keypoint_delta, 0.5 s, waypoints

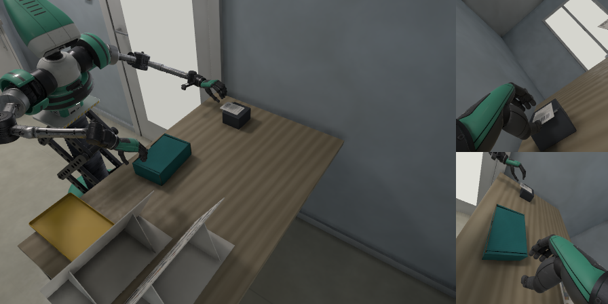R -398 923 942, 1 100 0, 85 -1 53, 44, tips 15 17 125, 21 76 125, 4 77 126, -12 78 122, -28 79 109. L -58 998 1484, 60 64 -49, -50 77 39, 32, tips 15 -23 124, 21 -71 126, 4 -71 125, -12 -71 122, -27 -73 109. Base. Camera 1931, -1 69 73, 100 1 0

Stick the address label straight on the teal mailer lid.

R500500500504500502496500497t500500500i500500500m500500500r500499500l500499500 L497529501510493497511482498t500499500i500500501r500499500l500500500 B500500500
